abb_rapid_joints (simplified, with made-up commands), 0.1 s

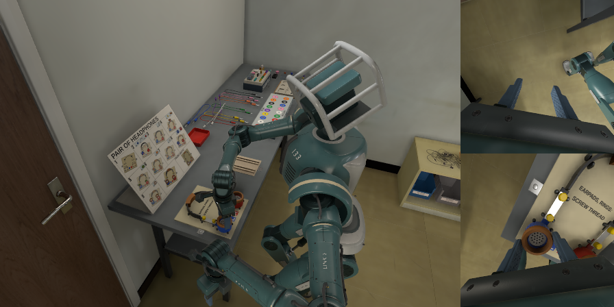R joints 74 -5 -84 90 -106 97 60, 349 115 57, -1 0 -100, 54 -84 0, 58. L joints 73 96 -83 127 84 -80 -4, 303 400 66, 1 1 -100, -59 -81 -1, 57. Torso joints 345. Base. Camera 177 812 950, 16 -76 -62, -98 -20 0
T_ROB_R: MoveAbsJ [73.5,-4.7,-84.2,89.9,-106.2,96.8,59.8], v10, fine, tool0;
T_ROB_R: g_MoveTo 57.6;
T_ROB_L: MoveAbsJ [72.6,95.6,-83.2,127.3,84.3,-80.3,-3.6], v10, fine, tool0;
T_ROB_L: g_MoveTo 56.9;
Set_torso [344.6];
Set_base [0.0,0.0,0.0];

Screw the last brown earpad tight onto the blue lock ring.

T_ROB_R: MoveAbsJ [71.3,-4.6,-82.2,90.4,-108.6,98.7,88.7], v100, fine, tool0;
T_ROB_R: g_MoveTo 51.7;
Set_base [0.1,-0.1,0.0];
